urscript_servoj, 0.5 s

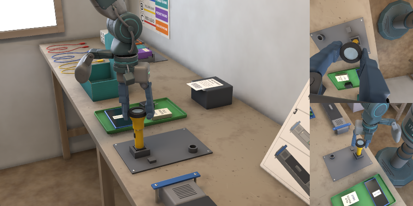R joints 1 37 110 0 33 -58, 543 -14 130, -1 0 -100, -84 55 0, 51. Torso joints 247. Camera 209 -918 590, 38 83 -41, 90 -43 -2
servoj([0.0252, 0.6447, 1.9252, -0.0075, 0.5745, -1.0101])
rq_move(112)
set_torso([0.247])

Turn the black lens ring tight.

servoj([0.0061, 0.6892, 1.8335, -0.0033, 0.6199, 0.1923])
rq_move(125)
